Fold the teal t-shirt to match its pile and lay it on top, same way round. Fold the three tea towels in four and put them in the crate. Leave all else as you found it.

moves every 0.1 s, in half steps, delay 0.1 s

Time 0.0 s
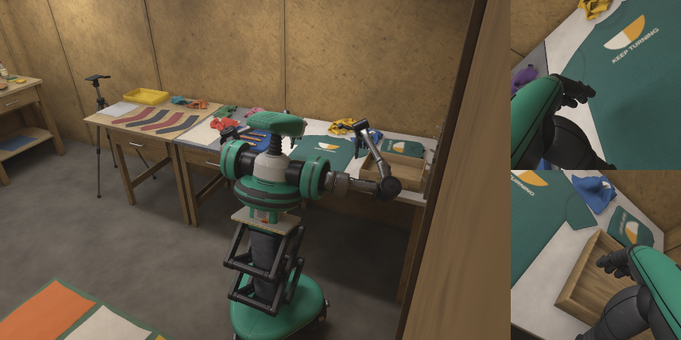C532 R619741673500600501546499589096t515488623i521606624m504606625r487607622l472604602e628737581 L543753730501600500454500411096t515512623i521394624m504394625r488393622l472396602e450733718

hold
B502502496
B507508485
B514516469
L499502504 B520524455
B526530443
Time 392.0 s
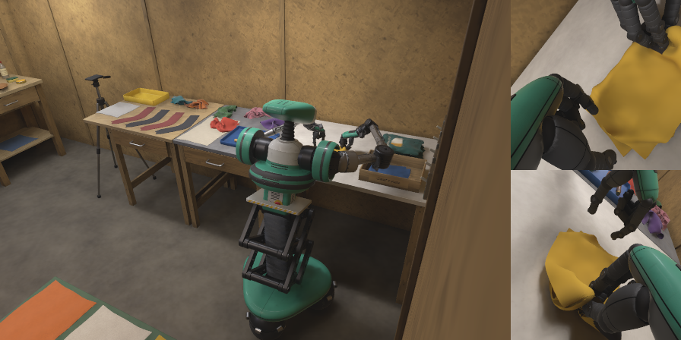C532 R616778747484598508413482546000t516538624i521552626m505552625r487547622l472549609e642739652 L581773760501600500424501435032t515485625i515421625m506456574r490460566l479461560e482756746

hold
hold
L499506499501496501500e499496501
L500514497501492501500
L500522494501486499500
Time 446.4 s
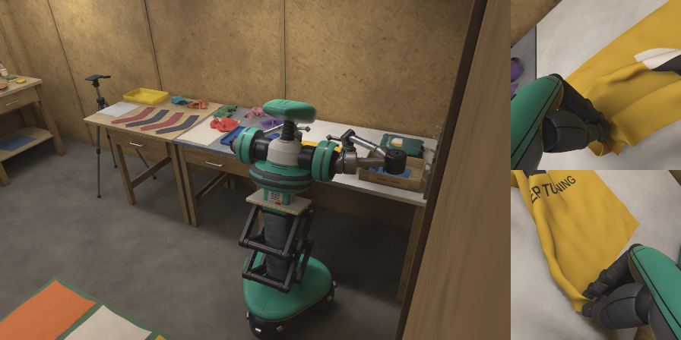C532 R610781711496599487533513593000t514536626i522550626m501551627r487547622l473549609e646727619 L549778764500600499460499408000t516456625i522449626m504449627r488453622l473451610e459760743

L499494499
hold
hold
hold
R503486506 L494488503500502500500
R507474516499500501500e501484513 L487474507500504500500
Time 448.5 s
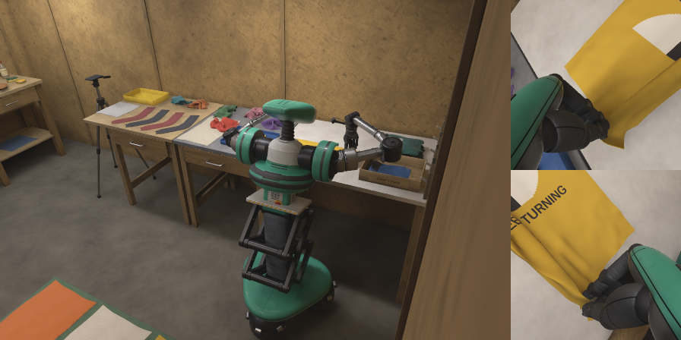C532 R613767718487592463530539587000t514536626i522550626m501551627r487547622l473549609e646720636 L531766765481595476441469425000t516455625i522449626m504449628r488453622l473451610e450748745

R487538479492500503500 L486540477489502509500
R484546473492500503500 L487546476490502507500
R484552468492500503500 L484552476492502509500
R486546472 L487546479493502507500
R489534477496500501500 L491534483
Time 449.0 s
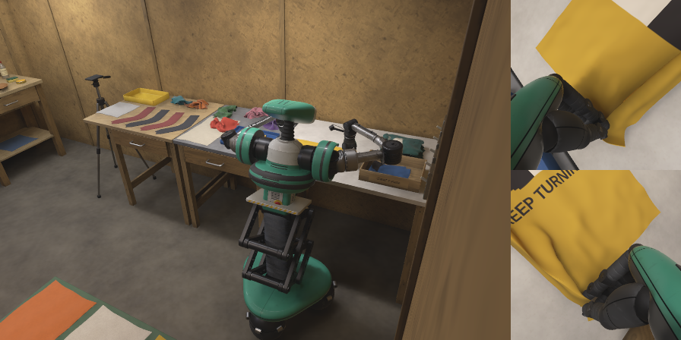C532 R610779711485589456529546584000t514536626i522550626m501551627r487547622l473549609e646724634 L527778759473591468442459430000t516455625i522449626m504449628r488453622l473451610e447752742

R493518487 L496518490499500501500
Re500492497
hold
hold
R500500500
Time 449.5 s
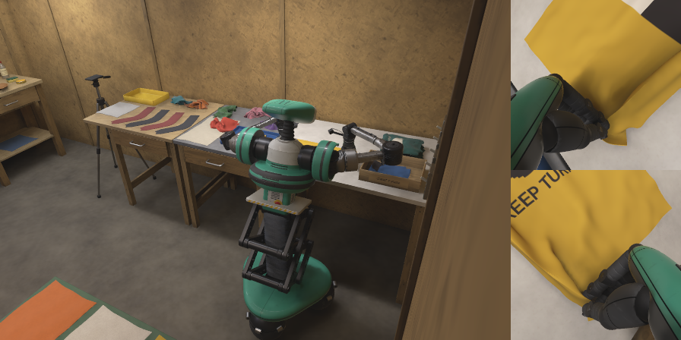C532 R609781710484588455529547583000t514536626i522550626m501551627r487547622l473549609e646723633 L527780758473591468443458430000t516455625i522449626m504449628r488453622l473451610e446752742

hold
hold
hold
R500500500
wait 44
Lt503468484i497519491
Rt504533486i497484493m503490495r500502500l499502501 Lt502474488i497515494m501510494r499498500l499498500
Rt502514494i499499498m503502498r500507500l498507501 Lt500494497i499502498m500498497r499493500l498490501
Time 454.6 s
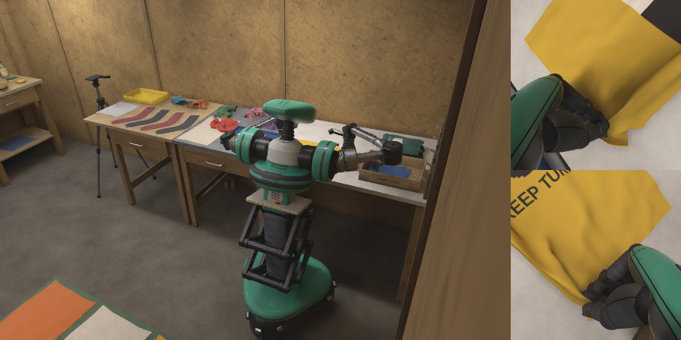C532 R609781710484588455529547583000t514536626i522550626m501551627r487547622l473549609e646723633 L527780758473591468443458430000t516455625i522448626m504449628r488453622l473451610e446752742

Rt501495498i499513501m502514499r499518501l499517501 Lt499515500i500488499m500486497r500483500l498482501
Rt500488499i499517500m501518500r500520500l500519500 Lt500518500i502486500m501484498r500481500l500484500
Rt500485499i498518499m502516499 Lt502517500m501485500l501490499
Rt500490500i499510499m501507499l501507499 Lt500512499i500490499r500492500l502494499
Ri500503499m501501499l501503500 Lt500506500m500498500l501496499
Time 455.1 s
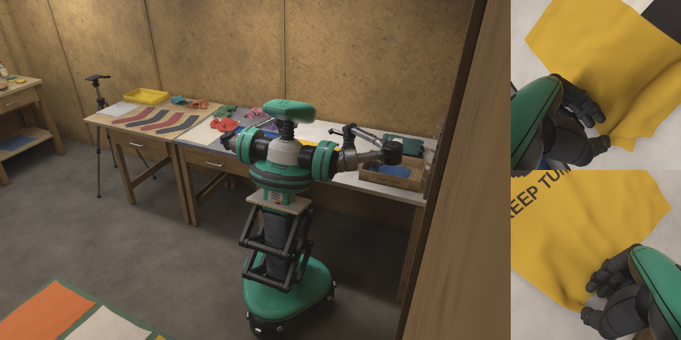C532 R609781710484588455529547583028t515526624i521568625m504569625r487568622l472569610e646723633 L527780758473591468443458430023t515471625i521434626m504432625r487433622l472432610e446752742

Rr500501500
Ri500499500l500501500 Lt500501500
Rt500501500 Ll500499500
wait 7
R500482500506502497500t500495500i500505500m500505500r500505500l500505500 L500480500503500497500t500504500i500496500m500496500r500496500l500496500
R501462499510502496500t500491500i500509500m500509500r500509500l500509500 L500462500506498494500t500509500i500491500m500491500r500491500l500491500
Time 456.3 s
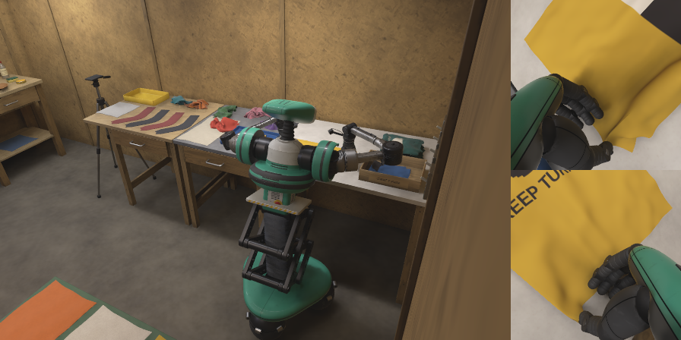C532 R609781710484588455529547583029t515525624i521569625m504569625r487569622l472571609e646723633 L527780758473591468443458430029t515476624i521431625m504431625r487430622l473429609e446752742

R503446500517502494500 L500448503511498489500t500508500
R501446504523504491500 L503448506514498486500
R503456517528506491500 L510458516518496482500
R504470527530508493500 L520474525520494480500
R506482540530510493500 L530488535520494480500
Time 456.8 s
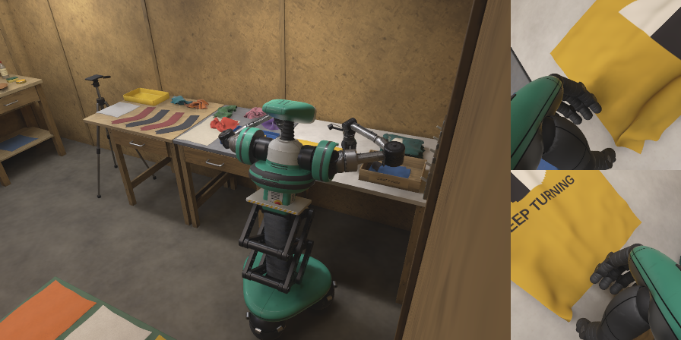C532 R610770713489596474535529589047t515516624i521578625m504578625r487578622l472580609e646721627 L529769760485596479440474424047t515484624i521422625m504422625r487422622l472420609e443749741

R507490547531512491500 L535494538521494479500
R509506551530512493500 L537508539520494477500
R510522547527512493500 L533520538518494479500
R510530538523512494500 L526528531514494483500
R507530530517510497500 L517528523510496487500
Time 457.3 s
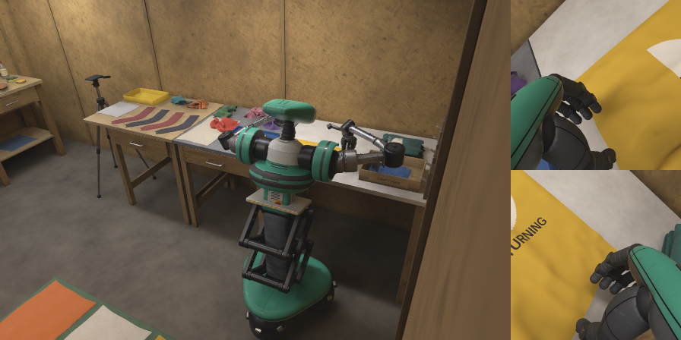C532 R612771725493600499545504589047t515516624i521578625m504578625r487578622l472580609e647724629 L538770771503600495442497419047t515484624i521422625m504422625r487422622l472420609e443753740

R506520517 L510518513
R503508506504502499500
hold
hold
L499500499
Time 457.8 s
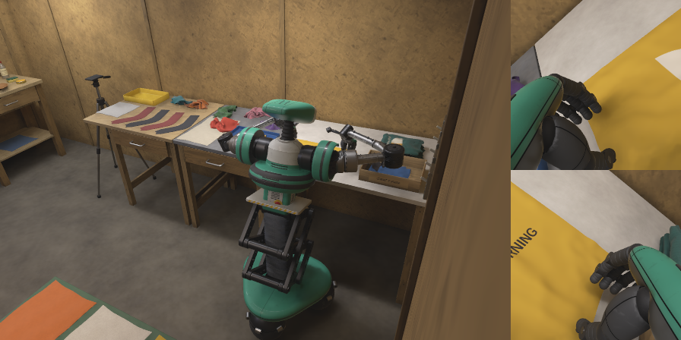C532 R613774729495600506548498588047t515516624i521578625m504578625r487578622l472580609e647725629 L540773773507600498443502418047t515484624i521422625m504422625r487422622l472420609e443754739

hold
hold
L500500500
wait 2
R500506500 L500508500
R500514500 L499516499
R500524500 L499524499
R500530497e500500500 L501528499501498499500
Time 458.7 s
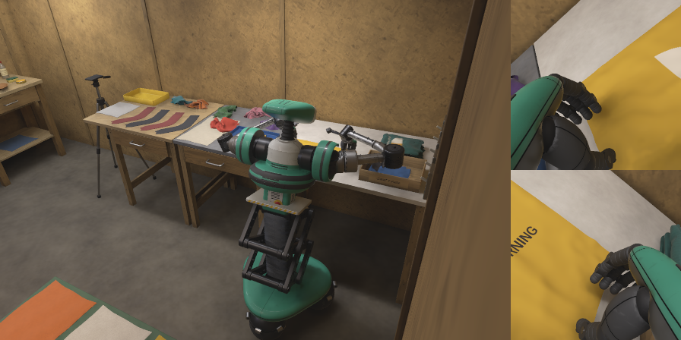C532 R613776729495600506548498588047t515516624i521578625m504578625r487578622l472580609e647726629 L540776773507600498443502418047t515484624i521422625m504422625r487422622l472420609e442755738

R500534497499500499500e500502503 L501534499e493504496
R500532497 L500534500
R500526500 L500526500
R500520500 L500520500
L500510500
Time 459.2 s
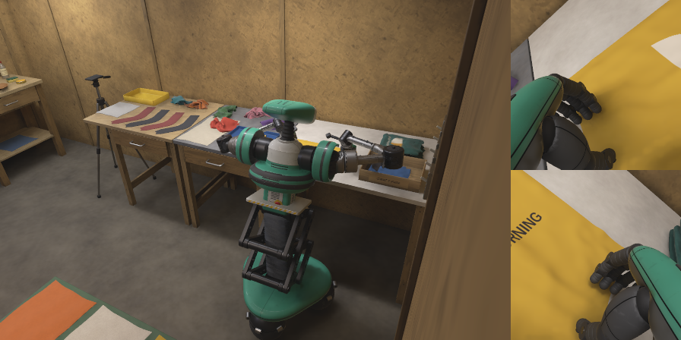C532 R613784728495600505548498588047t515516624i521578625m504578625r487578622l472580609e647727630 L540783773508600498444503417047t515484624i521422625m504422625r487422622l472420609e440756737

R499504499
hold
hold
L499500499
R501502499 L499502499
R501504499 L500504500
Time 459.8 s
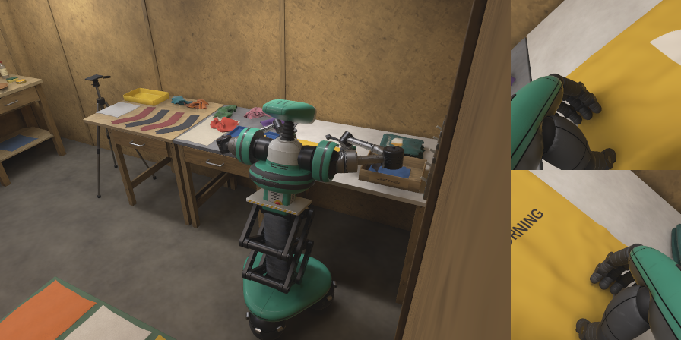C532 R613785728495600505548498588047t515516624i521578625m504578625r487578622l472580609e647727630 L540785773508600498444503417047t515484624i521422625m504422625r487422622l472420609e440756737

R500506500 L501506499
R500506500 L501506499
R500506500 L500506500
R500508500 L500508500
R500510500499500501500t500500501
